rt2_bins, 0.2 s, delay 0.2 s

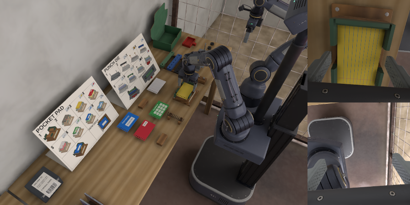R 201 -326 353, 0 0 -100, 0 -100 0, 110. L 422 -6 89, 0 0 -100, -100 0 0, 90. Base. Camera 76 1013 1196, 32 -56 -77, -87 -50 0

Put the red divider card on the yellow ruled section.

0 128 128 128 128 128 128 0 136 162 129 128 128 128 47 128 128 128
